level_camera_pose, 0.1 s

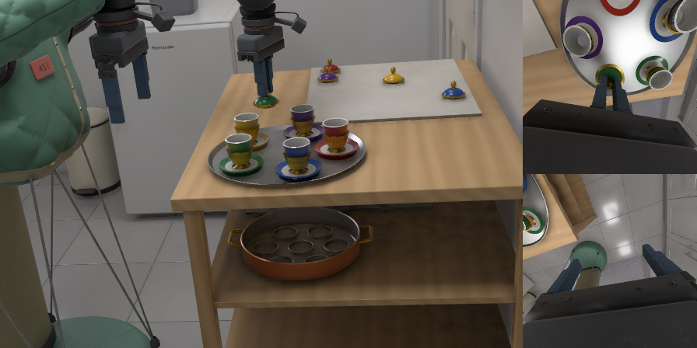R -242 352 1138, 0 100 0, -20 0 -98, 110. L -35 458 1500, 0 100 1, -51 1 -86, 12. Base. Camera 594, -4 40 92, 100 9 0
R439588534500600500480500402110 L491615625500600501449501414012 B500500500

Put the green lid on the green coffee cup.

L485613613500600500448500414000
